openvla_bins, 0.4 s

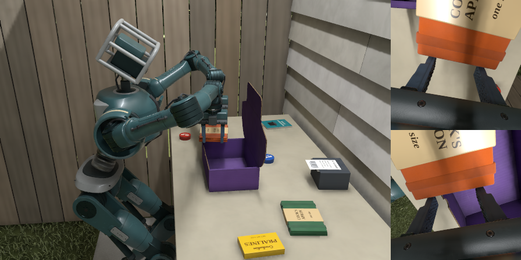R 70 38 1467, 2 93 38, 100 2 -10, 60. L 87 -33 1633, 2 92 40, -100 -2 9, 60. Base. Camera 1547, -1 -92 -39

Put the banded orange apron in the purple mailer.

128 128 128 128 128 128 138 128 128 128 128 128 128 138 128 122 126
